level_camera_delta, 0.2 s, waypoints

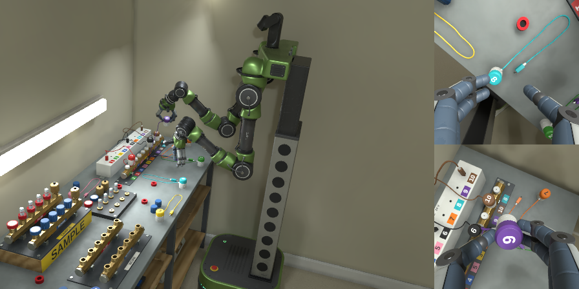R -201 888 2227, -3 91 40, 97 -7 24, 27, tips 0 -22 144, 12 23 146, -12 23 146. L -101 976 1886, 0 100 0, -44 0 90, 49, tips 0 34 145, 12 -32 146, -12 -33 146. Base. Camera 1119, 4 41 91, 99 -10 0

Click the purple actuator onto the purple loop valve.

R462555513477502494485t500533483i500466483m500468485 L500500500500500500501t500500500i500500500m500500500 B500500500
